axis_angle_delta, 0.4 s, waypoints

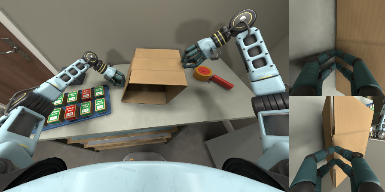R 540 -200 187, 4 66 -75, 4 75 66, 0, tips 19 -11 129, 19 1 130, -19 3 130, -19 -9 130. L 558 139 21, -3 -67 -74, -4 -74 67, 0, tips 19 3 130, 19 -8 131, -19 -7 131, -19 4 129. Base. Head 0 55. Camera 123 0 490, 57 0 -82, 0 -100 0

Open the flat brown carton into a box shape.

right position: 0.4 6.7 0.0; rotation: -1.00 0.06 0.00 5.7; thumb: 0.0 0.3 -0.1; index: 0.0 -0.9 -0.5; middle: 0.0 -1.1 -0.5; ring: 0.0 1.0 -0.4
left position: -0.7 3.6 2.7; rotation: -1.00 0.06 -0.01 6.1; thumb: 0.0 -1.0 -0.5; index: 0.0 1.9 -0.9; middle: 0.0 1.9 -1.0; ring: 0.0 -1.6 -0.8
base: 0.0 0.0 0.0
